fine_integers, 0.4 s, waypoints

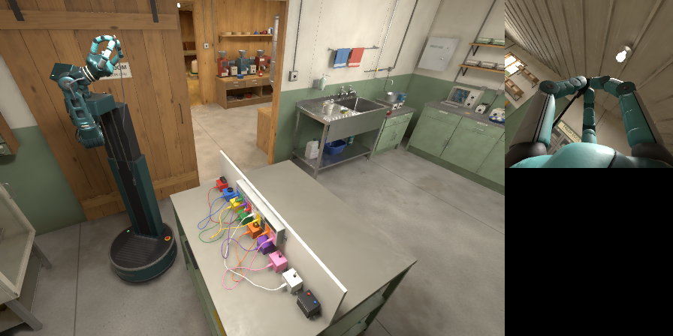R 280 461 1837, 0 70 71, 87 -35 35, 10, tips 0 -14 152, 9 5 151, -13 7 152. Base. Camera 1125 1137 1943, -82 -14 -56, -18 98 3
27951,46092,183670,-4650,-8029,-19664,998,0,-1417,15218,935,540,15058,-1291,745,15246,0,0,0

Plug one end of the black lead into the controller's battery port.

27864,46213,183651,-4646,-8041,-19663,0,0,-1064,15044,944,587,15074,-963,429,15122,7252,870,2483
